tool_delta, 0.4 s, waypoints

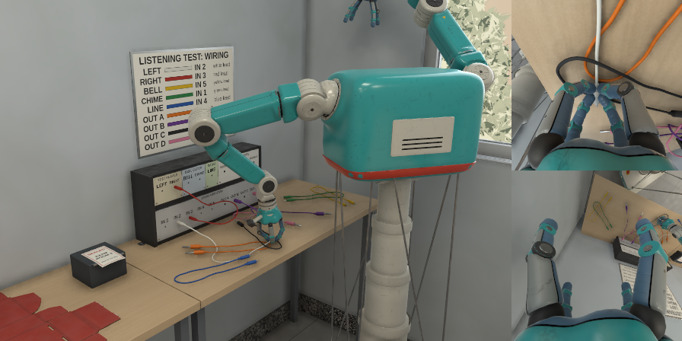R 403 -3 1953, -13 98 12, -91 -7 -40, 126, tips 0 -73 123, 72 0 123, 0 72 123, -72 0 123. L 51 706 1542, 12 98 13, -99 13 -3, 9, tips 0 10 121, 10 0 121, 0 -12 122, -12 0 122. Base. Camera 1485, 0 29 96, 100 1 0

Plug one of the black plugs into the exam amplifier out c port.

R500500500m500500500 L503511499498498486491t499485490i477499484m498527480r528499478 B500500500
